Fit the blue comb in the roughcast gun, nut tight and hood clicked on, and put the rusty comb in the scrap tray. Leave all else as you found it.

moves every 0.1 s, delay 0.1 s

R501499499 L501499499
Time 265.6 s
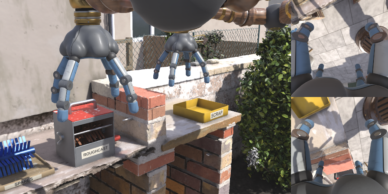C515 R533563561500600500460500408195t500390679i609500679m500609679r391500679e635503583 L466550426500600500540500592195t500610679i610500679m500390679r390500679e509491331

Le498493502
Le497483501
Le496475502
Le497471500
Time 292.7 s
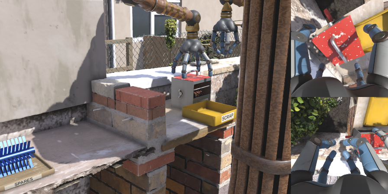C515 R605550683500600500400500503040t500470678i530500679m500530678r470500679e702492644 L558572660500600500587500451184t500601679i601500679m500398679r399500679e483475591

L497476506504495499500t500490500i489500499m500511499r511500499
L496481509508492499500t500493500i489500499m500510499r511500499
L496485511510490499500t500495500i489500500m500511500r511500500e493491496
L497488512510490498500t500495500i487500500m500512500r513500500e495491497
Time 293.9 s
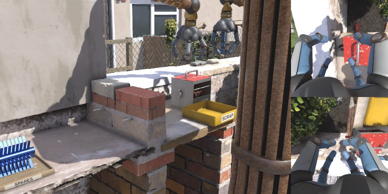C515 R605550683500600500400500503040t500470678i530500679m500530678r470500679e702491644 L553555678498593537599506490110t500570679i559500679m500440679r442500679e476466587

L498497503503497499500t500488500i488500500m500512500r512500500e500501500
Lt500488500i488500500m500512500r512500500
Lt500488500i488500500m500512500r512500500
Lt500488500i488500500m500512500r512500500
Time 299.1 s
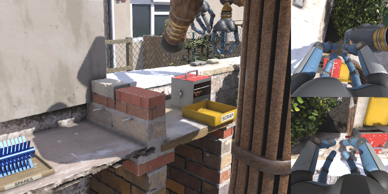C515 R605550683500600500400500503040t500470678i530500679m500530678r470500679e702491644 L581521690549582531583446512028t500524679i523500679m500476679r477500679e526528589

L494517499507504493500e519524485
L491520499506502494500e518523484
L490522499506501495500e518522484
L490523498505499495500e519522483
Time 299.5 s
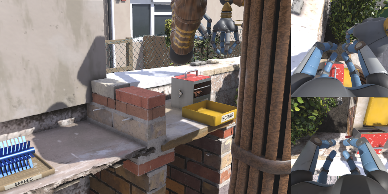C515 R605550683500600500400500503040t500470678i530500679m500530678r470500679e702491644 L578530690560571536576435501028t500524679i523500679m500476679r477500679e537542580

L492523497505497495500e520520482
L495520497504495496500e522518482
L499517497503493496500e524516483
L502513498503492496500e524513484
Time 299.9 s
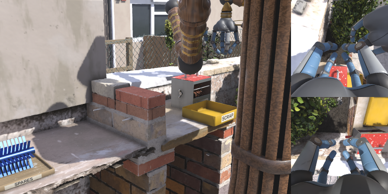C515 R605550683500600500400500503040t500470678i530500679m500530678r470500679e702491644 L575539690562564545571430502028t500524679i523500679m500476679r477500679e547551572

L503511497502491496500e523511484
L503508497501490496500e523509485
L502507497501490497500e522508486
L500506497501490498500e521506487
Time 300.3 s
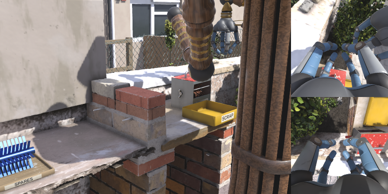C515 R605550683500600500400500503040t500470678i530500679m500530678r470500679e702491644 L576544690559559555566425510028t500524679i523500679m500476679r477500679e557556564

L497507498501490500500e520505487
L493506499502490502500e520502489
L489505500502491504500e522499492
L485504502503493508500e523494496
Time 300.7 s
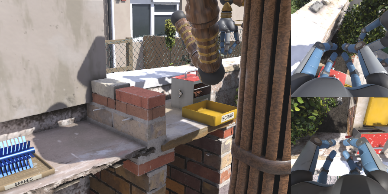C515 R605550683500600500400500503040t500470678i530500679m500530678r470500679e701491644 L573547690549559564565426518028t500524679i523500679m500476679r477500679e566558559

L482503504503494512500e524490500
L481501503502496514500e524486504
L481501502501498516500e523483507
L483499502500499516500e522481509
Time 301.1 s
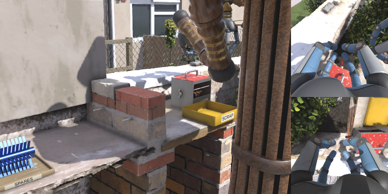C515 R605550683500600500400500503040t500470678i530500679m500530678r470500679e701491644 L565549692535564569575437519028t500524679i523500679m500476679r477500679e574554559

L484499501499501516500e521480510
L486499499497502515500e519479510
L488499497497503514500e518479509
L489499496496503514500e517479508
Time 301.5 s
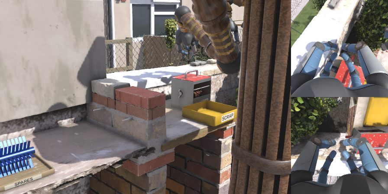C515 R605550683500600500400500503040t500470678i530500679m500530678r470500679e701491644 L557550693520573566589459518028t500524679i523500679m500476679r477500679e585545562

L491500494496504513500e516480507
L493500493495504512500e516481506
L494500492495504511500e515481506
L496500492495505510500e513482506
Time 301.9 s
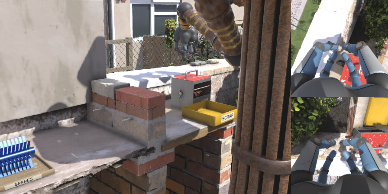C515 R605550683500600500400500503040t500470678i530500679m500530678r470500679e701491644 L554551690510580560596477514028t500524679i523500679m500476679r477500679e593537564

L496501491494505510500e512483505
L497501491494505509500e511483504
L498501491495505507500e510484504
L498501491495504506500e509486503
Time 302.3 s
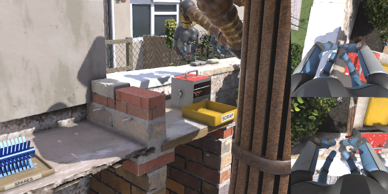C515 R605550683500600500400500503040t500470678i530500679m500530678r470500679e701491644 L552552687505585553599489508028t500524679i523500679m500476679r477500679e597532565

L499500491495504506500e508487503
L500500491495504506500e508487502
L500501491496504505500e507489502
L500500492496504504500e505491502
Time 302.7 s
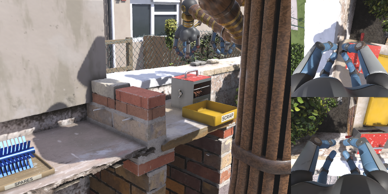C515 R605550683500600500400500503040t500470678i530500679m500530678r470500679e701491644 L552553683501588547600499502028t500524679i523500679m500476679r477500679e601526565

L500500493496503504500e504491503
L500500494497503503500e504492502
L500500494498502502500e503493502
L500499495498502502500e502495501
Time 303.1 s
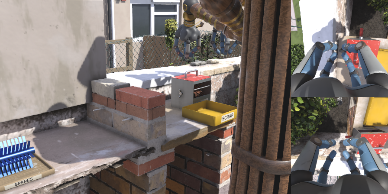C515 R605550683500600500400500503040t500470678i530500679m500530678r470500679e701491644 L552554680498591542600504496028t500524679i523500679m500476679r477500679e604522565

L500499496e500496502
Le500497502
L500499498499500500500
L500499498
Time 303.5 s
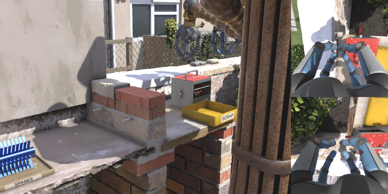C515 R605550683500600500400500503040t500470678i530500679m500530678r470500679e701491644 L552554679498591541600505495028t500524679i523500679m500476679r477500679e605521565

hold
hold
L499499497
L497500490500500498500
R498499498 L494502481498500496500
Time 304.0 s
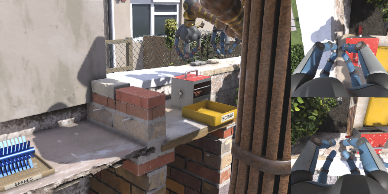C515 R605550683500600500400500503040t500470678i530500679m500530678r470500679e701491644 L552554679498592540600505495028t500524679i523500679m500476679r477500679e605521565

R491499497 L490504471497500493500
R482499495 L487505464496500491500
R471499492 L486506461495501490500
R462498490500499500500 L487506460494501490500e499495504
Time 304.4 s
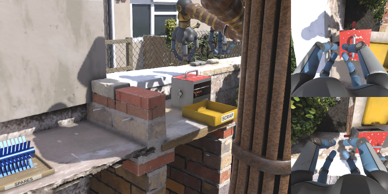C515 R598550681500600500400500503040t500470678i530500679m500530678r470500679e695492648 L547556663510593535599491494028t500524679i523500679m500476679r477500679e605523564

R460499490 L487506461494500490500e504483507
R461499490500499500500 L488507463495500490500e507472511
R462501488 L489510468497500490500e507467513
R463502485501499500500 L490514474500500490500e503467514
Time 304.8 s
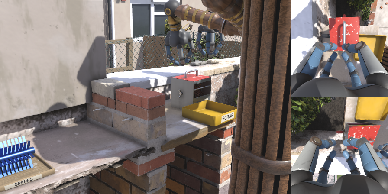C515 R582550677500600499400500501040t500470678i530500679m500530678r470500679e684492654 L543559649523592530597477495028t500524679i523500679m500476679r477500679e608517565

R466506482 L491519481504501490500e499473514
R469510479 L492522487508501490500e494481514
R471513475 L493523490509500490500e489495512
R472514473 L494524492509500490500e486506510
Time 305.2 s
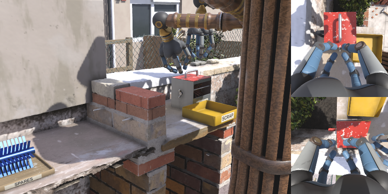C515 R566555668500600500400500501040t500470678i530500679m500530678r470500679e668495659 L539570642539583540592461491028t500524679i523500679m500476679r477500679e607505572

R473515472 L493525492509500490500
R474514473e477510503 L493525492510500490500
R479511478e481508502 L493524492510500490500
R486508485e487506501 L493524492510500490500
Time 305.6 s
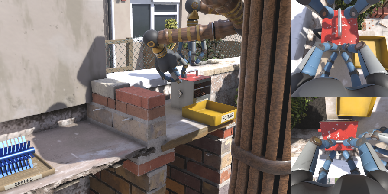C515 R556561658500600500400500500040t500470678i530500679m500530678r470500679e660498660 L537579640550571550586451485028t500524679i523500679m500476679r477500679e602509575

R493504491 L494525492510500489500
L494524493510500490500
L494519494508500492500
L496514495505500494500
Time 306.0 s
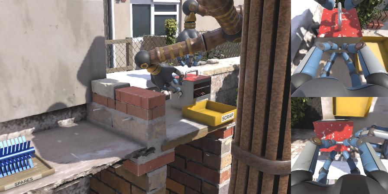C515 R553562655500600500400500501040t500470678i530500679m500530678r470500679e656499661 L535591637560553560577440476028t500524679i523500679m500476679r477500679e589518580

L498506497
L499501498
L500499498500500500500
hold
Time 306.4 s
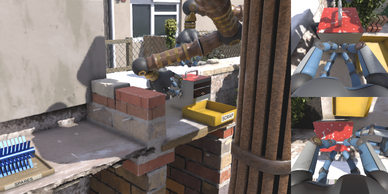C515 R553562655500600500400500500040t500470678i530500679m500530678r470500679e656499661 L534592637562550561575439474028t500524679i523500679m500476679r477500679e587519580

hold
hold
R498499499
hold
R499498498
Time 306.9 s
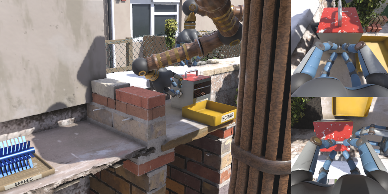C515 R553562655500600500400500500040t500470678i530500679m500530678r470500679e656499661 L534592637561550561575439475028t500524679i523500679m500476679r477500679e587519580

hold
hold
hold
R500504498 L502504500502500498500
R500509498 L504508501505499496500
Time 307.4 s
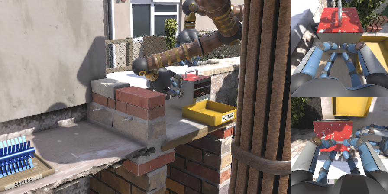C515 R553562655500600500400500500040t500470678i530500679m500530678r470500679e656499661 L534592637561550561575439475028t500524679i523500679m500476679r477500679e587519580

R500515498 L505512503507499493500
R500519498 L506514504507500492500
R501521498 L507512505506500494500
R501519498500500500500 L507508505
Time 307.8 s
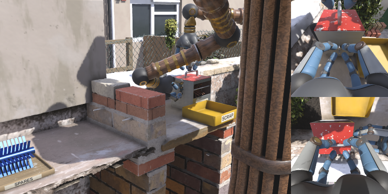C515 R553569655500600500400500501040t500470678i530500679m500530678r470500679e656503660 L537597638565538565569435469028t500524679i523500679m500476679r477500679e583522581

R501515497 L506505503501500499500
R500510497e500503499 L504502502
R500505498
Lt500501500
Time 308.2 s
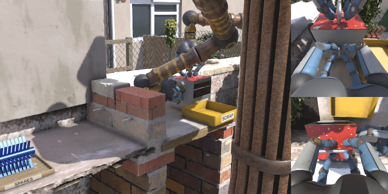C515 R553576654500600500400500500040t500470678i530500679m500530678r470500679e657507658 L540600641566534567567434467027t500523679i523500679m500476679r477500679e582523581

hold
Rt500502500i497500500m500498500r503500500 L501499499t500498500i498500500m500503499r502500500
Rt500504500i495500500m500496500r505500500 Lt500496500i496500500m500506499r504500500
Rt500504500i495500500 Li496500500m500505500r505500500
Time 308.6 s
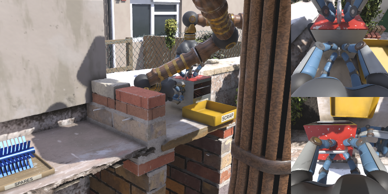C515 R553577654500600500400500501038t500471678i528500679m500529678r471500679e657507658 L540600641566534566567434467025t500522678i523500679m500477679r477500679e582523581

Rt500504500i495500500m500496500r505500500 Lt500496500i495500500m500504500r505500500
Rt500504500i495500500m500496500r505500500 Lt500496500i495500500m500505500r505500500
Rt500504500i494500500m500496500r505500500 Lt500496500i495500500m500505500r505500500
Rt500504501i494500500m500496501r505500500 Lt500496500i500499500m500505500r505500500
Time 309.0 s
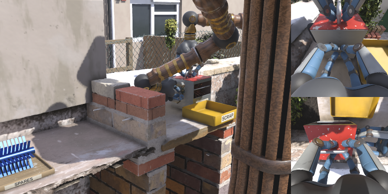C515 R553577654500600500400500501029t500476679i523500679m500525679r477500679e657507658 L540600641566535566567434467016t500518679i518500679m500482679r483500679e582523581

Rt500504500i494500499m500496500r505500499 Lt500496501i501500500m500505500r505500500
Rt500505500i494500500m500495500r505500500 Lt500500501m500506500r506500500
Rt500506500i494500500m500494500r505500500 Lt500501500m500506500r506500500
Rt500505500i495500500m500495500r505500500 Lm500502499r507500499
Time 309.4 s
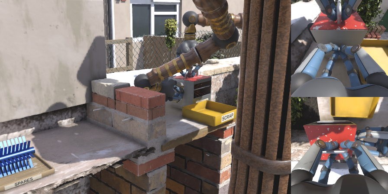C515 R553577654500600500400500501019t500481679i516500679m500520679r482500679e657507658 L540600641566535567567434467008t500515680i518500679m500487680r488500680e582523581

Rt500505500i494500500m500494500r506500500 Lt500492496i491500495m499509494r509499494
Rt500505500i494500500m500494500r506500500 Lt500491496i490500495m499510493r509499493
Rt500505500i494500500m500494500r506500500 Lt500491496i490500495m499509494r508499494
Rt500506499i495500498m500493499r506500499 Lt500492496i490500495m499510494r509500494
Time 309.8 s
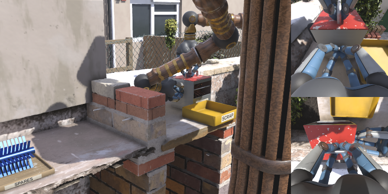C515 R553577654500600500400500501007t500487680i511500681m500514680r488500680e657507658 L540600641566535566567434467003t500513679i515500678m501490678r491500678e582523581

Rt500504498i495500497m500495498r504500498 Lt500491495i489500494m499512493r511500493
Rt500512494i483500491m500484491r516500491 Lm499513492r512500492
Rt500516491i476499486m500477486r523500486 Lt500490495i487501493m499514492r513500492
Rt500514492i478499490m500481489r519500489 Lt500489494i486501492m499515491r514500491
Rt500516490i474499486m500477485r523500485 Lt500488494i485501492m499516490r516500490
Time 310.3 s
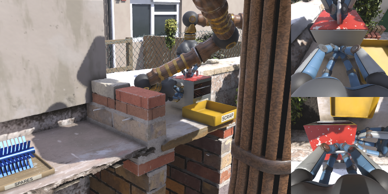C515 R553577654500600500400500501002t500490680i509501681m500512680r490500680e657507658 L540600641566535567567434467002t500512679i514499678m501490678r491500678e582523581

R499496498t500518489i471499483m500474483r526500483 Lt500488493i484501491m499517489r517500489
R499493499t500519488i470499481m501473482r527500482 Lt500487492i483501490m499519488r518500488
R499491499t500520487i469499480m501472481r528500481 Lt500486492i483501489m499520487r519500487
R500489499t500522486i465499477m501469478r531500478 Lt500486491i482501488m499521486r520500486
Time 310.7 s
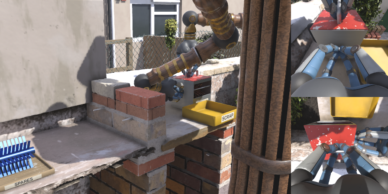C515 R553575655500600500400500501002t500490680i508501682m499511680r491500680e657506659 L540600641566535566567434467002t500512678i514499678m501490678r491500678e582523581

R500493498t500523484i464499475m501467476r533500476 Lt500485491i480501488m499522486r521500486
Lt500484490i480501487m499523485r522500485
Rt500524484i463499474 Li479501486m499524484r523500484
R500498499i463499473m501466475r534500475 Lt500483489i478501485m499525483r524500483
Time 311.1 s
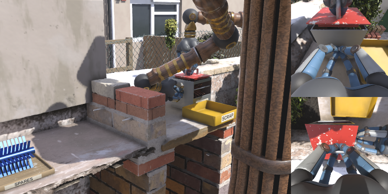C515 R553574654500600500400500501002t500490680i507501682m499511680r491500680e657505659 L540600641566535566567434467002t500512678i514499677m501490678r491500678e582523581

Lt500482489i477501485m499526482r525500482
Lt500481488i476501484m499527481r526500481
R500495498 Li475501483m499528480r527500480
R500488498 Lt500480487i474501482m499529479r528500479
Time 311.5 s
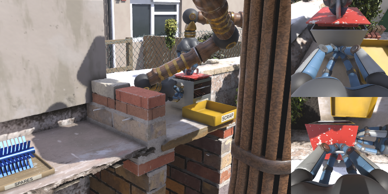C515 R553573654500600500400500501002t500490680i507501682m499511680r491500680e657505659 L540600641566535566567434468002t500512678i513499677m501490678r491500678e582523581

R497482501 Lt500479486i473501481m499530478r529500478
R492479506
R483483516
R474491527e473488507
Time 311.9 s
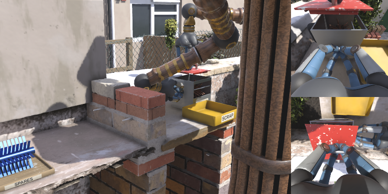C515 R550565658500600500400500501002t500490680i507501682m499511680r491500680e653501661 L540600641566535566568434468001t500512678i513499677m501490678r491500678e582523581

R468497533e467490506
R465498536501501500500e464493504
R465498536e463494502
R465499536501501500500e460492501 Lt500484490i479501487m499523484r523500484
